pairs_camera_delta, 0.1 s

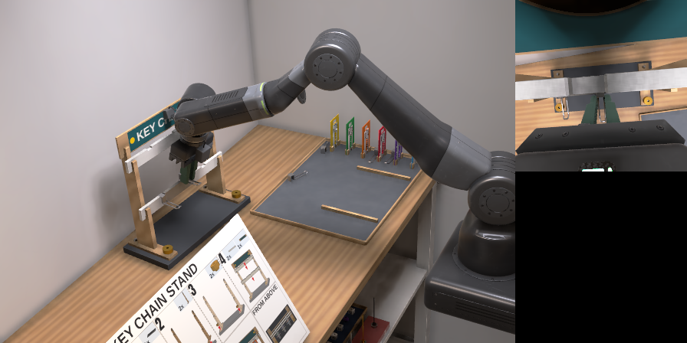R -173 12 1869, -16 75 64, 57 -46 68, 13. Base. Camera 1107, -8 -86 -51

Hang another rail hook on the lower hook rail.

position x=+0 y=+6 z=+3 rotation rx=+0.1 ry=+0.0 rz=+0.0 grip=-13 | base forward=+0 left=+0 turn_left=+0.0
